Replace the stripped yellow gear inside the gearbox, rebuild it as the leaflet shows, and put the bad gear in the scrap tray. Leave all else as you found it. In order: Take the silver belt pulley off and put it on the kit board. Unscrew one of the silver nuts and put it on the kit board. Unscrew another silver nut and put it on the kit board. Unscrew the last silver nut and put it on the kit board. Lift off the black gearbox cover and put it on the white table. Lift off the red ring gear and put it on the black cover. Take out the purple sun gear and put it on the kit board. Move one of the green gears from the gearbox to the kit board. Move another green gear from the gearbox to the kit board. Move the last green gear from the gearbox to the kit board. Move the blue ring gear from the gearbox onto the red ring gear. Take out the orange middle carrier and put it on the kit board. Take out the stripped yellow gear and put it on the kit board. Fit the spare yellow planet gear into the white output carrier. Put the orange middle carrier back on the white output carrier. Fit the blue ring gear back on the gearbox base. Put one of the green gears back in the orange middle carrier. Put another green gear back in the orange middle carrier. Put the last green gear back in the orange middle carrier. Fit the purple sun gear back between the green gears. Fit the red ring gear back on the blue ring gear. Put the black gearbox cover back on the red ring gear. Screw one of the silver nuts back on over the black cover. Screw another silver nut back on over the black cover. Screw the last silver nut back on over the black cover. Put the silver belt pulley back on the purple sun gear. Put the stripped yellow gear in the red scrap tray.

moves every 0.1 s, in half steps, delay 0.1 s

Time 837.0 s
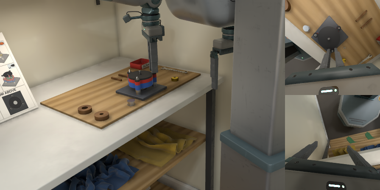C524 R574621535500600500410500456128e645571491 L504606543501600500470500595017e442514490

L497498497500354500500e502524493
L499498496500354500500
L499498496500354500500
L499498499500354500500e505526493
L499498499500352500500
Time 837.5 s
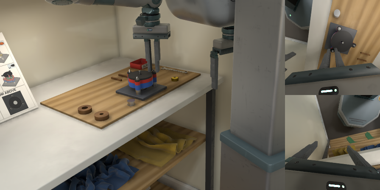C524 R574621535500600500410500456128e645571491 L504606543500600501402500520017e442519488

L499498499500352500500
L500498497500354500500e509528492
L499500496500354500500
L497498497500354500500
L500500497500352500500e509534489
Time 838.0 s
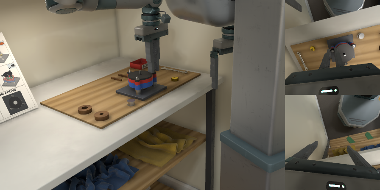C524 R574621535500600500410500456128e645571491 L504606543499600500435500424017e443525486

L499498499500354500500
L500498497501392501500
L500498497501440501500
hold
L500498497500496500500
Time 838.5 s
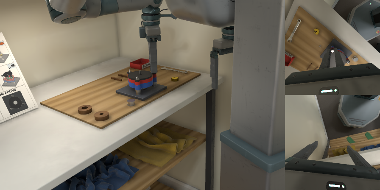C524 R574621535500600500410500456128e645571491 L504606543499600500509500400017e444531484

hold
hold
L499498499500550500489
L500498497500600500500e495474510
L499498496500638500500
L500498497500646500500
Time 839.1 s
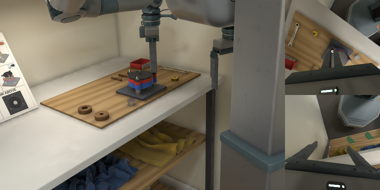C524 R574621535500600500410500456128e645571491 L504606543499600500488500401009e444530484

L499498499500646500500e494462514
L499498499500646500500
L499498499500646500500
L499498499500646500500
L500498497500646500500e498470510
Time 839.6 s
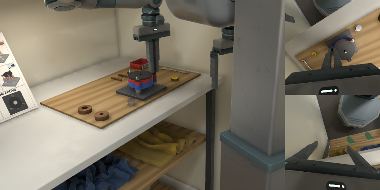C524 R574621535500600500410500456128e645571491 L504606543500600501407500463009e442522487

L500498497500646500500
L500498497500648500500
L500498497500648500500
L501498499500646500500e502474509
L501498499500646500500
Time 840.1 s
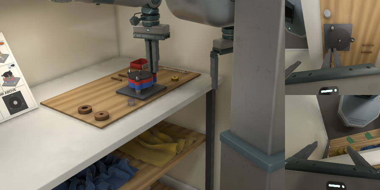C524 R574621535500600500410500456128e645571491 L504606543500600500423500564009e442517488

L501498499501646499500
L500498497501646499500e505482509
L500498497501646499500
L502498496501646499500
L502498496500648500500e507484507
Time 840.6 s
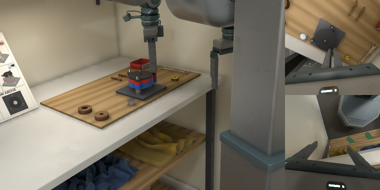C524 R574621535500600500410500456128e645571491 L504606543501600500518500598009e442512490

L502498496500648500500
L502498496500648500500
L502498496501646499500e507486507
L502498496501646499500
L502498496500646500500
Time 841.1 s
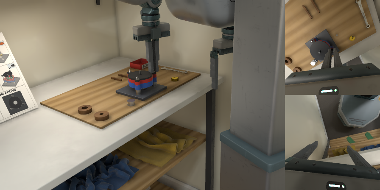C524 R574621535500600500410500456128e645571491 L504606543500600499595500531009e443509491

L499498496500636500500
L499498496499562499500e507496505
L499498496499468499508
L500498497499394499500
L500498497500362500500
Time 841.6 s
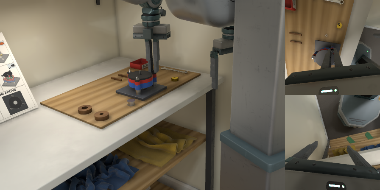C524 R574621535500600500410500456128e645571491 L504606543500600499594500465018e444507492

L499498499500354500500e499516496
L499500499501354501500
L499498499501354501500
L500498497500354500500e497516494
L499498496500352500500
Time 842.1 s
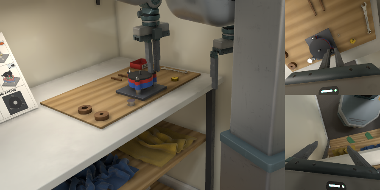C524 R574621535500600500410500456128e645571491 L504607543500600499578500562017e443510491

L497498497500352500500
L500498497500354500500e497516494
L499498499500354500500
L500498497500354500500
L500498497500354500500
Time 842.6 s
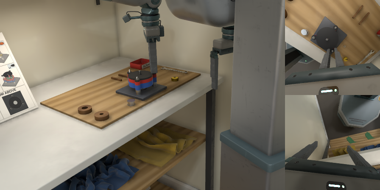C524 R574621535500600500410500456128e645571491 L504606543501600500483500598017e442513490

L500498497500354500500e503522494
L499498499500354500500
L497500497500352500500
L497498497500352500500
L497498497500354500500e505524493
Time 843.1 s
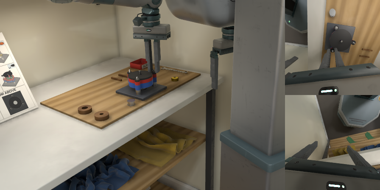C524 R574621535500600500410500456128e645571491 L504606543500600501405500532017e442518488

L499498499500354500500
L499498499500354500500
L500498497500354500500
L500498497500354500500e510532491
L500498497500352500500
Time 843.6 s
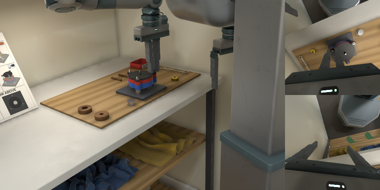C524 R574621535500600500410500456128e645571491 L504606543500600500426500433017e443525486

L500498497500352500500
L500500497500388500500e509526492
L499500496501434501500
hold
hold
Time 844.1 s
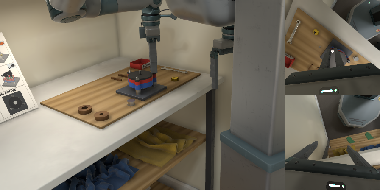C524 R574621535500600500410500456128e645571491 L504607543500600499508499400017e444531484

hold
hold
L499496499500548500483
L499496499500594500500
L499496499500630500500e495470513
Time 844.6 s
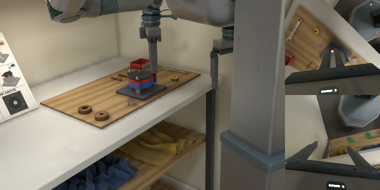C524 R574621535500600500410500456128e645571491 L504607543499600500506500400009e444530484

L499496499500640500500
L499496499500642500500e498466515
L499496499500642500500
L499496499500642500500e499466514
L499496499500642500500
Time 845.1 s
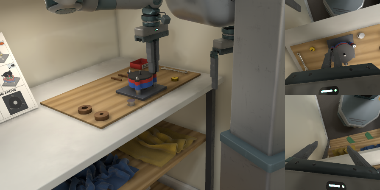C524 R574621535500600500410500456128e645571491 L504607543499600500420500440009e443524486

L499496499500644500500
L500496500501644501500e502474511
L500496500501642501500
L500496500501642501500e502472511
L500496500500642500500
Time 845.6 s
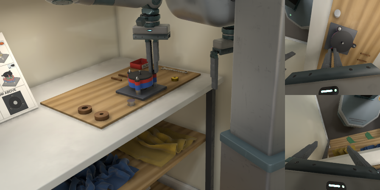C524 R574621535500600500410500456128e645571491 L504607543500600500408500539009e442518488

L500496500501644499500
L500496500501642499500e502476509
L500496500501642499500
L500496500503642500500
L500496500501644499500
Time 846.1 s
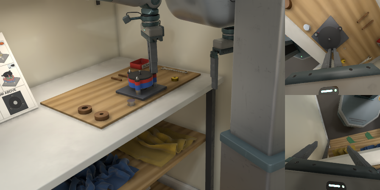C524 R574621535500600500410500456128e645571491 L504607543501600500486500599009e442513490

L500496500501644499500e508484509
L499496499501636499500
L500496500501596499500
L499496499501552499500
hold
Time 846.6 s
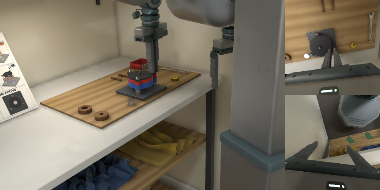C524 R574621535500600500410500456128e645571491 L504607543501600499575500567009e443510491

hold
hold
L499496499501522501500
L499496499501544501500
L499496499501562501500
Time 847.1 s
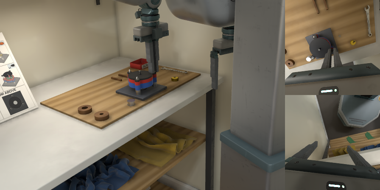C524 R574621535500600500410500456128e645571491 L504607543501600499581500559009e443510491

L499496499501568499500e505490506
L499496499501568499500
L499496499501568499500
L499496499500568500500
L499496499500568500500
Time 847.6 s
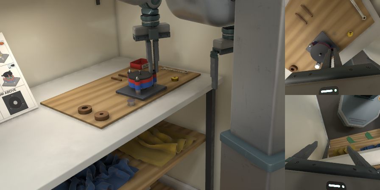C524 R574621535500600500410500456128e645571491 L504607543501600499599500516009e443508492

L500498497500498500500
hold
L499498496
hold
hold
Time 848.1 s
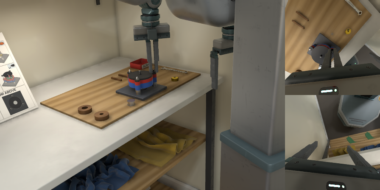C524 R574621535500600500410500456128e645571491 L504607543501600499600500507009e443509491

L499498496500522500500
L499498496500546500500e503490503
L499498496500564500500
L499498499500492500500
L499498499
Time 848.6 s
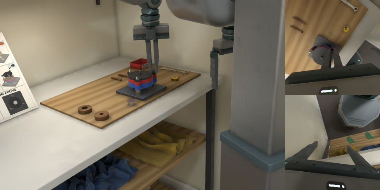C524 R574621535500600500410500456128e645571491 L504607543501600499599499488010e443508492

hold
hold
hold
L500498497500500500514
L500498497500500500508
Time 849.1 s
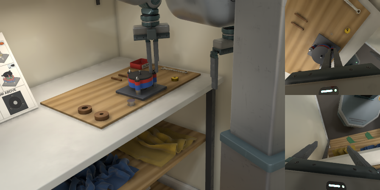C524 R574621535500600500410500456128e645571491 L504607543501600499600499501010e443508492

hold
hold
L499494499
L499470499
L499448499501494501500
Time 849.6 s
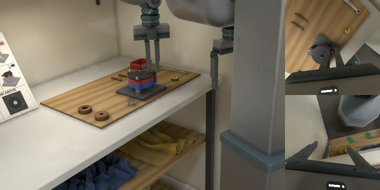C524 R574621535500600500410500456128e645571491 L504606543501600499600499501018e443508492

L500450508501458501500
L502472517500418500500
L502492526500384500500
L503502530500370500500e521514505
L501502531501366501500
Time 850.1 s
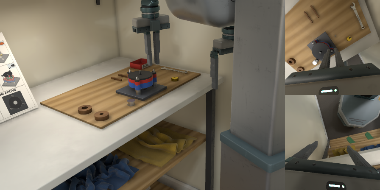C524 R574621535500600500410500456128e645571491 L504600546501600499589500546018e443506492

L501502531501364501500
L503504530501364501500
L501508531501364501500e531520507
L503510533501364501500e535518509
L501518531500366500500e538522509
